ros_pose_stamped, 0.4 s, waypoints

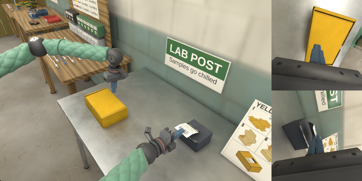R 1106 -252 125, 97 24 -4, 4 1 100, 0. L 907 151 149, -13 -3 -99, -97 -21 14, 0. Base. Camera 697 -721 787, 30 75 -59, 93 -38 -1
right_pose: {position: {x: 1.1058, y: -0.2520, z: 0.1247}, orientation: {x: 0.447, y: 0.567, z: 0.545, w: 0.427}}
right_gripper: {position: 0.0000}
left_pose: {position: {x: 0.9070, y: 0.1510, z: 0.1490}, orientation: {x: 0.776, y: -0.627, z: -0.043, w: 0.053}}
left_gripper: {position: 0.0000}
base: {forward: 0.0000, left: 0.0000, turn_left: 0.000}

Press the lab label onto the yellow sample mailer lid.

right_pose: {position: {x: 1.0067, y: -0.1400, z: 0.1383}, orientation: {x: 0.463, y: 0.585, z: 0.522, w: 0.413}}
right_gripper: {position: 0.0001}
left_pose: {position: {x: 0.9075, y: 0.1519, z: 0.1480}, orientation: {x: 0.776, y: -0.627, z: -0.043, w: 0.054}}
left_gripper: {position: 0.0001}
